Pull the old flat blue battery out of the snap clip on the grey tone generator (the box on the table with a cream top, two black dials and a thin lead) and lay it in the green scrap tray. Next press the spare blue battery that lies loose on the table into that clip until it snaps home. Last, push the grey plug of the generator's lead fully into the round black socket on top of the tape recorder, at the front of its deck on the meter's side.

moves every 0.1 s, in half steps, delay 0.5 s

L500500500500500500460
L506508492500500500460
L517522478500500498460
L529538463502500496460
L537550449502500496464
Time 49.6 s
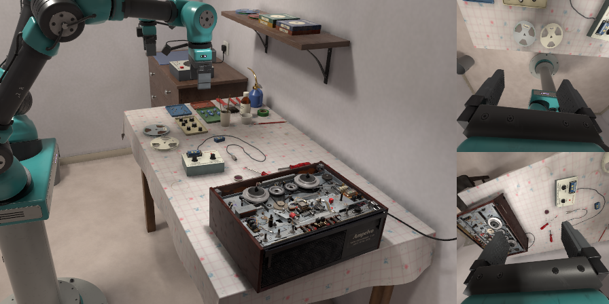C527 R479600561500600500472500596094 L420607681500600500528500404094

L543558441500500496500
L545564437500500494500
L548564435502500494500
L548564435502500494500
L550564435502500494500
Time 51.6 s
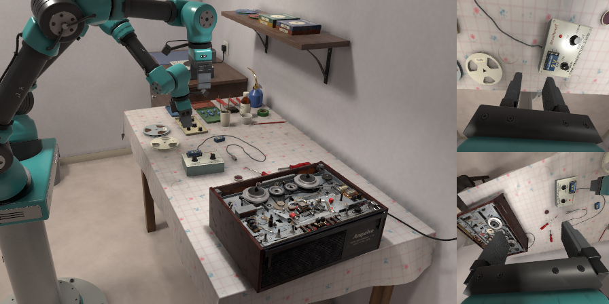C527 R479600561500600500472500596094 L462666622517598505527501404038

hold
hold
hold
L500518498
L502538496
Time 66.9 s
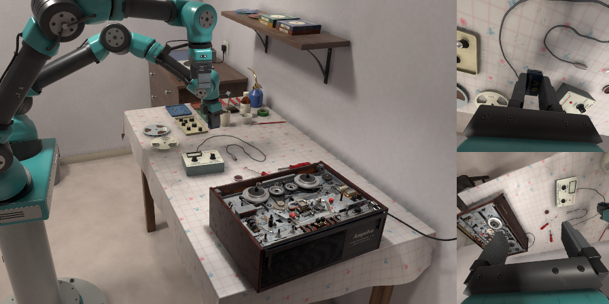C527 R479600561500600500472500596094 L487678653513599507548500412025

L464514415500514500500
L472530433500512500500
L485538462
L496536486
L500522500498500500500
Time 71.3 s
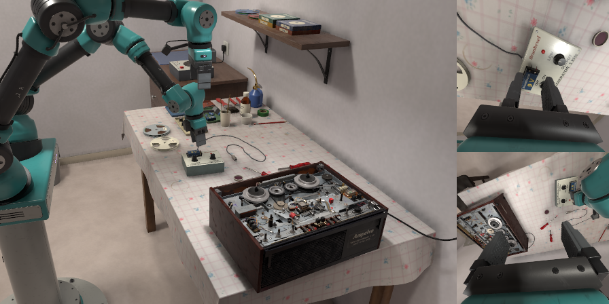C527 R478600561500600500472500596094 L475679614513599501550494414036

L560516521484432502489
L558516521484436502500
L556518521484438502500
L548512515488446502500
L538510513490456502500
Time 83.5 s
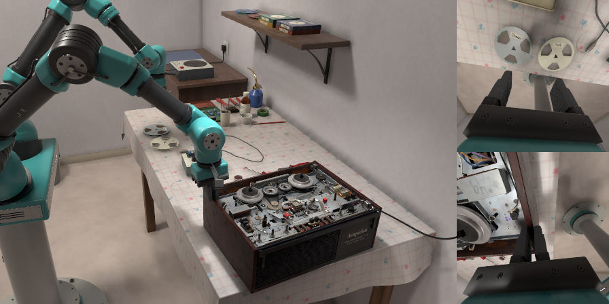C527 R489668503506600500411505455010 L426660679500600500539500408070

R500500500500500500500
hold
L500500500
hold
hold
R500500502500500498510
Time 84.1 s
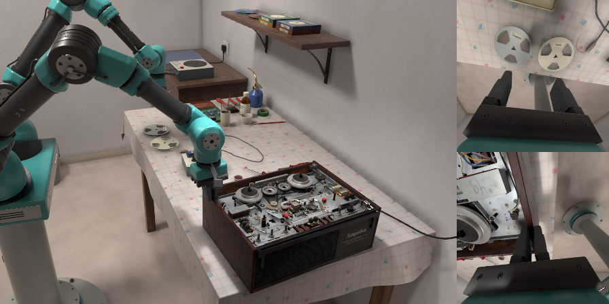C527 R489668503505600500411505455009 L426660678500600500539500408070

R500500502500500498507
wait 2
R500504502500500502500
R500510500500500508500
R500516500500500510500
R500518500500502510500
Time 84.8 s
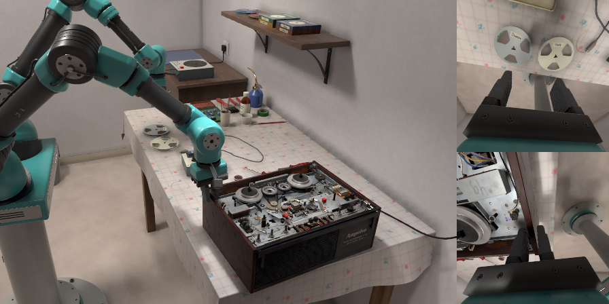C527 R489668503506600499411505455016 L426660678500600500539500408070

R500514500498502508500
R500512500498500506484 L500500500
hold
R498512500
hold
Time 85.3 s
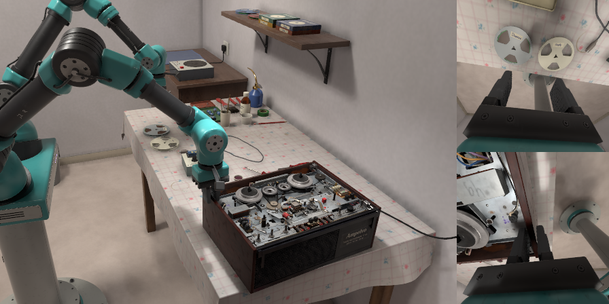C527 R489670503501600499411500455016 L426660678500600500539500408070

hold
R500512500
hold
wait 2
R496506500
R490500500
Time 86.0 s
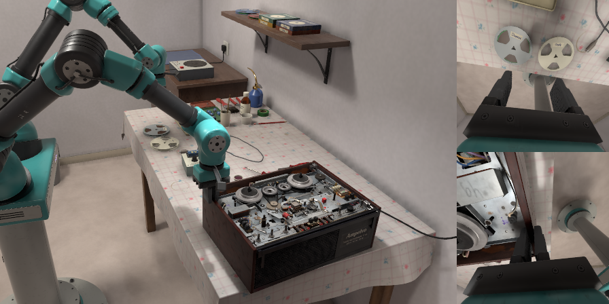C527 R489670503498600499411498455009 L426660678500600500539500408070

R484494500
R480490500
R476488499498502504500
R474488499 L498500500
R470488499
R468488499
R466488499
R464490499
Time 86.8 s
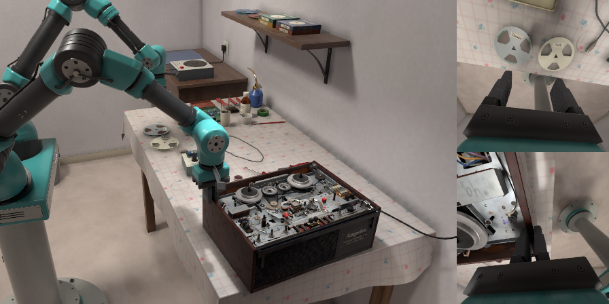C527 R489670503500600499411499455009 L426660679500600500539500408070

R464490497
R464490497
R464492497
R464492497
R462492497
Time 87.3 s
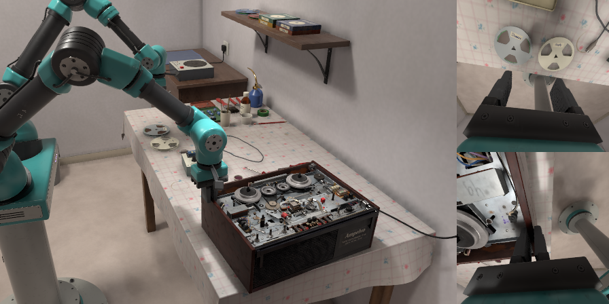C527 R488669503501600498411500455009 L426661678500600500539500408070

R462492497
R462494497
R462494497
R462494497
R462494497
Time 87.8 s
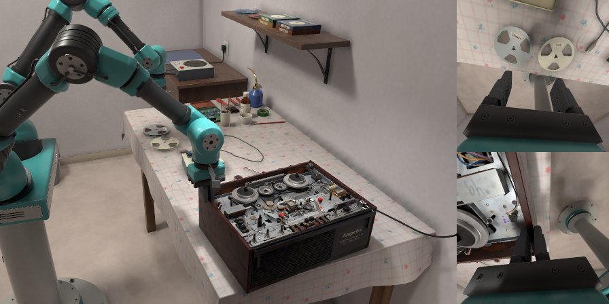C527 R486669503501600498411500454009 L426661679500600500539500408070

R460496497
R462496497
R464496495
hold
hold
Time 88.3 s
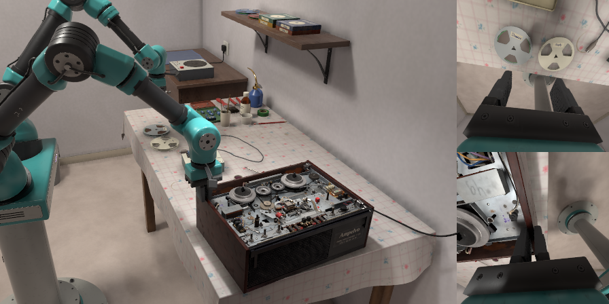C527 R484668502501600498411501454009 L426661679500600500539500408070

hold
R468496497
R464496497
R460496497
R460498499
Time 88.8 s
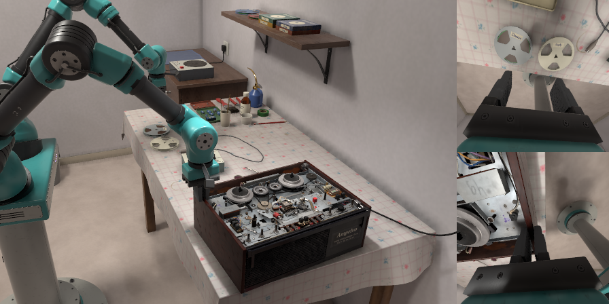C527 R482668502501600498411500454009 L426660679500600500539500408070

R460498499
R460498499
R458498499
R458500499
R458500499
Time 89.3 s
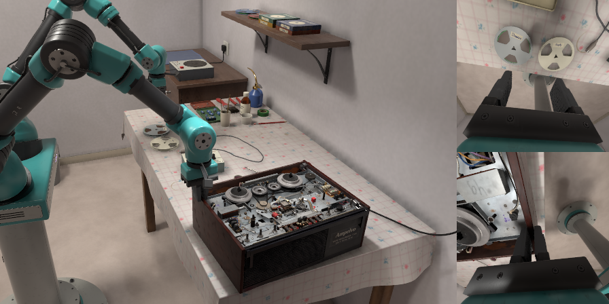C527 R481668502502600498411501454009 L426661679500600500539500408070

R456500499
R456500499
R456502499
R456502501
R454502501
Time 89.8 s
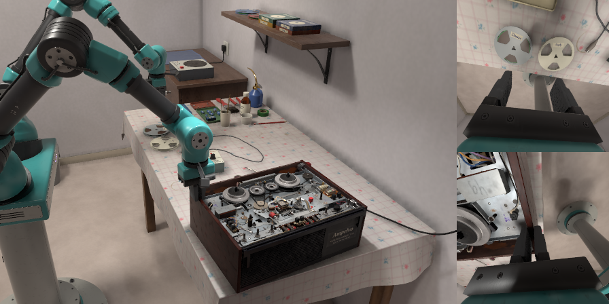C527 R479668502502600498411501454009 L426661679500600500539500408070

R454502501
R454502501
R454502501
R452504501
R452504501
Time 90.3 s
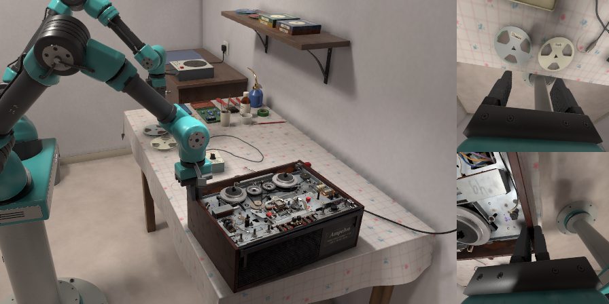C527 R477668502503600498412502453009 L426661678500600500539500408070

R452504501
R452504501 L498498500
R498498500500500500500
hold
hold
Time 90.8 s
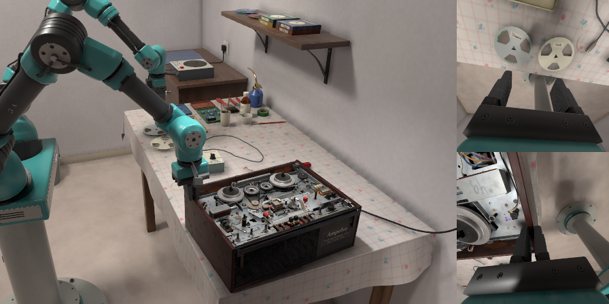C527 R475667503504600498412502453009 L426661679500600500539500408070

hold
R502498498 L500500500
R502498498500500498510
R502498498500500498507
hold
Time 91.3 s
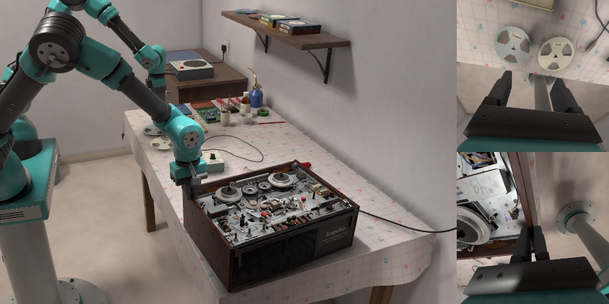C527 R474667503504600498412502453009 L426660678500600500539500408070

hold
R500502500500500502500
R502508498500500506500 L500500500
R502510496500502510500
R500510496500502512500
R502510496500500510500
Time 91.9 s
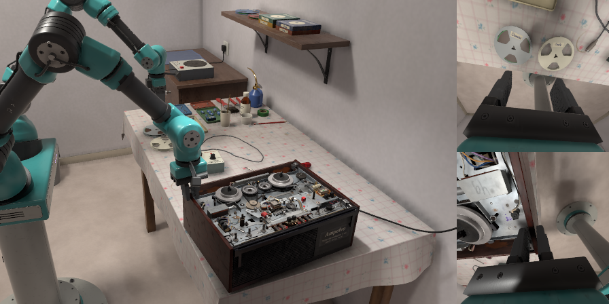C527 R474667503504600498412503453016 L426660678500600500539500408070

R500506498
hold
hold
R500500500500500500484
hold
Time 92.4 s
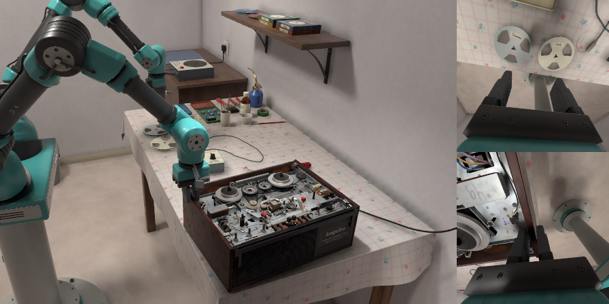C527 R475669502497600498411496454016 L426660678500600500539500408070

hold
hold
hold
R492498502
R486496502
R482496502
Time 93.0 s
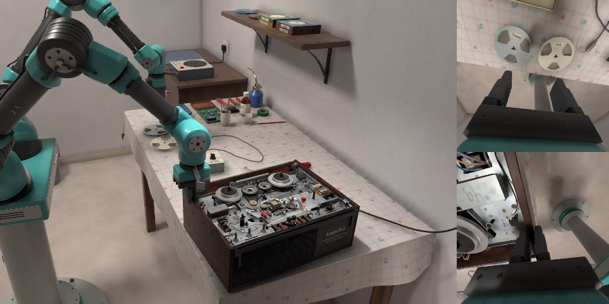C527 R474670502495600498411495454010 L426660678500600500539500408070

R476494501
R474494503 L498500502
R470494503 L498500502
R468494503
R464496501
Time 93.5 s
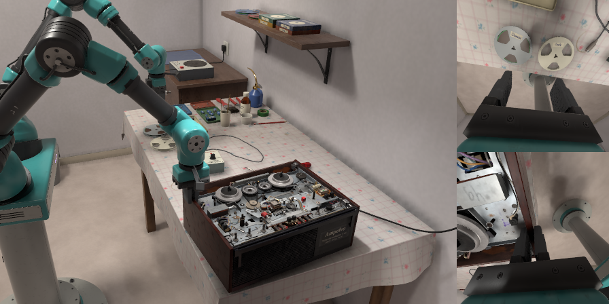C527 R474670502498600499412498453009 L426660678500600500539500408070

R462496499
R460498499
R460498497
R460498497
R460498497
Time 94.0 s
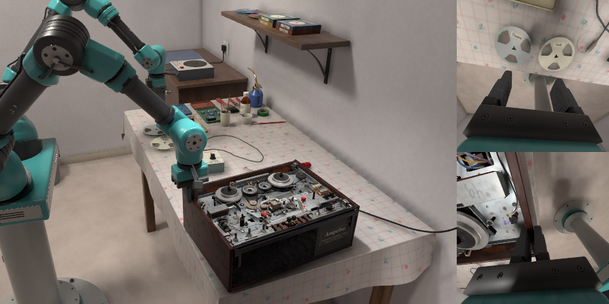C527 R474669502500600498412499453009 L426660679500600500539500408070

R460500497
hold
hold
hold
R476500497498502508500
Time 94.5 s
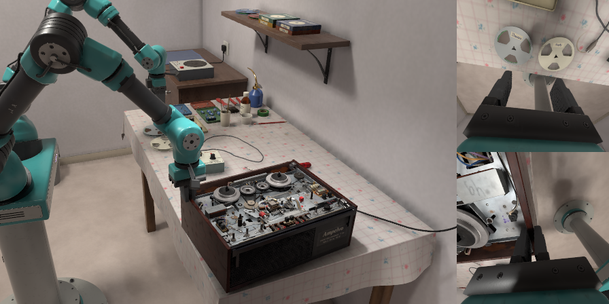C527 R472669503500600498412500453009 L426660679500600500539500408070

R486500498500502506500
R494500498500500502500
R502500498500500500510 L500500498
R504500498500500500509
hold
R500500500
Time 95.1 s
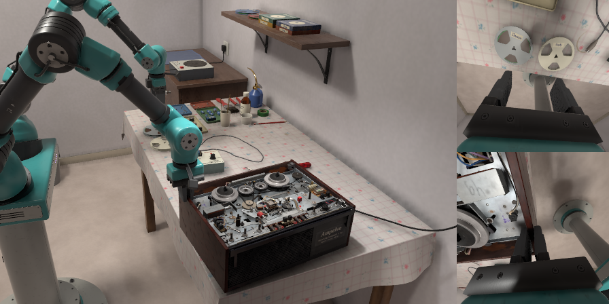C527 R471669502500600498412500453009 L426660679500600500539500408070

R500496500 L500500500
R500478500
R500456502
R498436514500498502500
R495428532500494504500 L500500500
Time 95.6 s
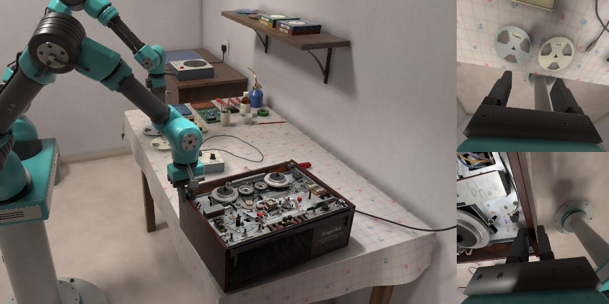C527 R472669502500600499412500453018 L426660678500600500539500408070

R493456562502486508500
R490494588504482512500
R488518600504480514500
R486526602504478514500
R486528604506478514500
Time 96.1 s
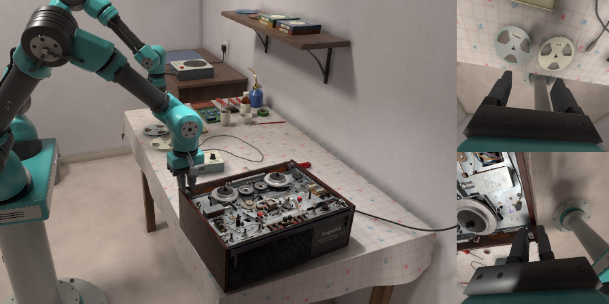C527 R471658504500600498412499452018 L426660678500600500539500408070

R488526600506478514500
R488528602504478514500
R488528600504480514500
R488528600504480514500
R488526600506478514500
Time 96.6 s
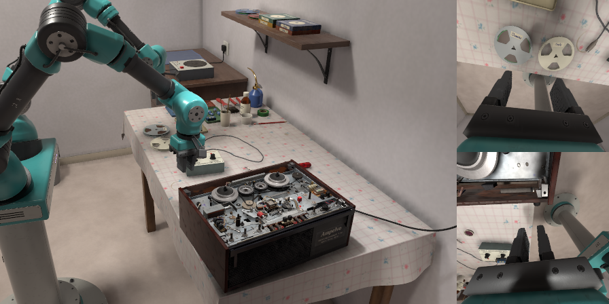C527 R468658529488599500423491437018 L425660678500600500539500408070

R486526604506478514500
R486526602506478514500
R488528600508476514500
R488526600510474516500
R488526602512474516500
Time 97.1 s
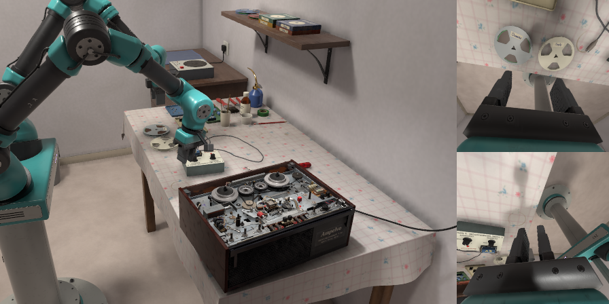C527 R465666556475597500439484422018 L426660678500600500539500408070

R488526600512474516500
R488528600512474516500
R486526600512474516500
R488526600512474516500
R488526602512474516516
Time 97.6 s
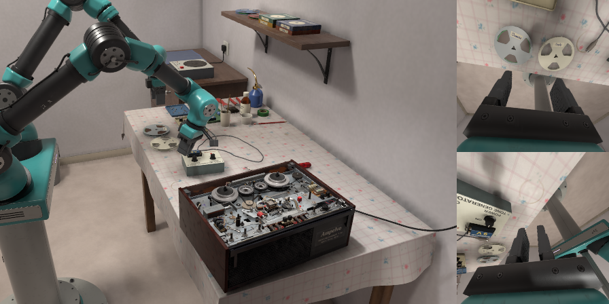C527 R461673584462592499461483410018 L426660678500600500539500408070

R488526600512474516500
R488526596512474514500
R488526594510476514500
R488522584510478514500
R491518564508484510500
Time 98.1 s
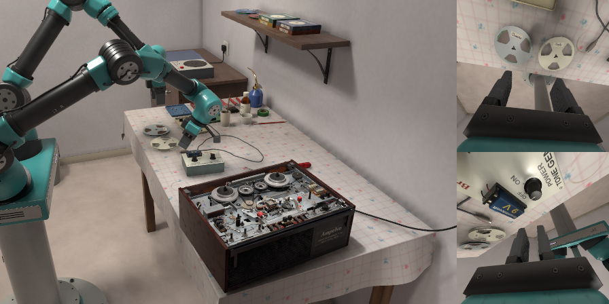C527 R458680611448585497487489402018 L426660678500600500539500408070

R495512542506488506500
R497504522
hold
R500500500
hold
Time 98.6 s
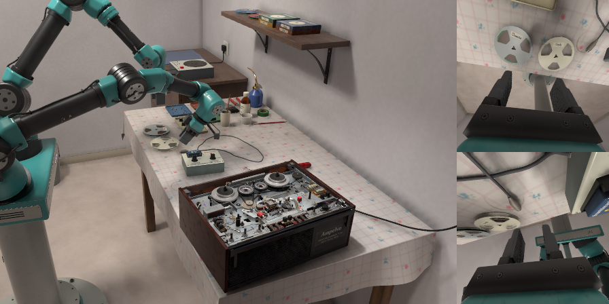C527 R454686636438578492510498401034 L426660678500600500539500408070

hold
hold
R500518500500500502491
R498536502
R496548502
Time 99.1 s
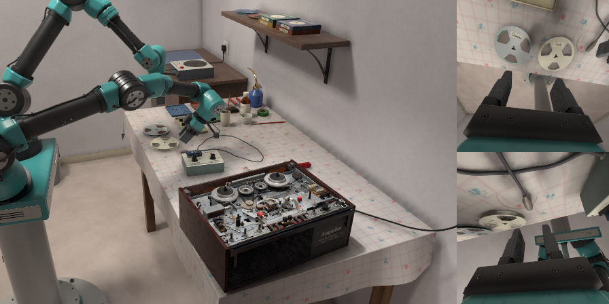C527 R454687640437577491514500401034 L426660678500600500539500408070

R496546502
R498538502
R498526502
R500522500
R500518500
R500512500
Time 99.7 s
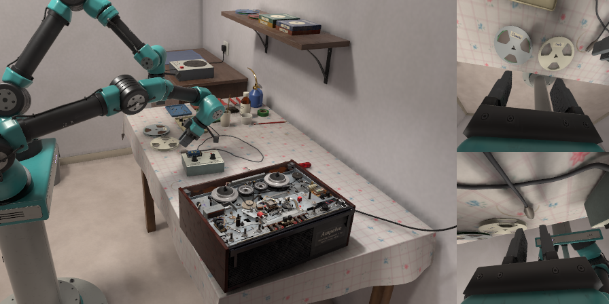C527 R453694640436577491514500401025 L425660678500600500539500408070

hold
hold
R500502500
R500500500500500500475
hold
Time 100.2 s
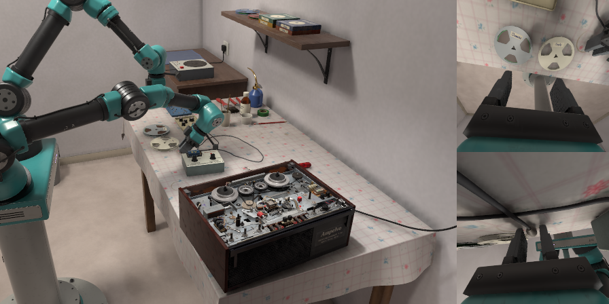C527 R453701640436577491514500401025 L426660678500600500539500408070

hold
hold
hold
hold
R500478500
R500454500
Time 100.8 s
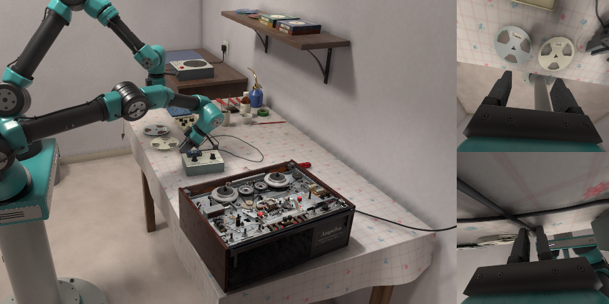C527 R453701640436576491514500401015 L426660678500600500539500408070

R506430492500500498500
R514420480498502494500
R533426457496506484500
R550444435493510476500
R560464421493512470500
R562472419493512468500
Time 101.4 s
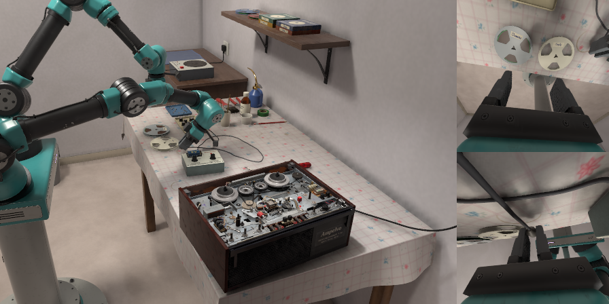C527 R453695640436577491514500401014 L426660678500600500539500408070

R564474415493512468500
R564474413493512468500
R562474415493512468500
R562474417491512466500
R564474415491512466500
